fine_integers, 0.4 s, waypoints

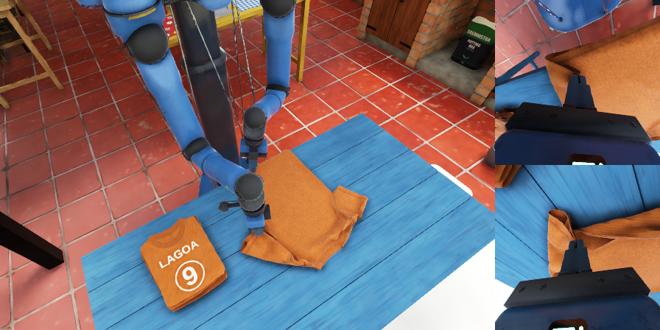R 516 -154 837, 11 1 -99, -89 44 -10, 3. L 285 -34 829, 9 -15 -99, 54 84 -8, 2. Base. Camera 863 -331 1676, -56 27 -79, 51 86 -7
51565,-15413,83660,-16163,25793,-829,253,28455,-3357,82911,8451,28891,-1791,244,0,0,0

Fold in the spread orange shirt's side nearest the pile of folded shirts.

53148,-17142,86153,-14740,26308,-939,0,26984,-5354,85199,7100,28952,-3506,0,-10,4,0
